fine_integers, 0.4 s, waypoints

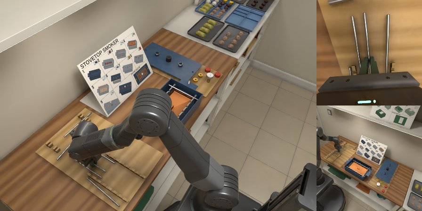R 565 133 21, 0 0 -100, 1 -100 0, 7. Base. Camera 95 477 1036, 31 -58 -75, -84 -54 7
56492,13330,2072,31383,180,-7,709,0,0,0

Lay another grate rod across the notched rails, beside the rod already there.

56126,12045,9683,31378,42,-13,0,13,8,-2
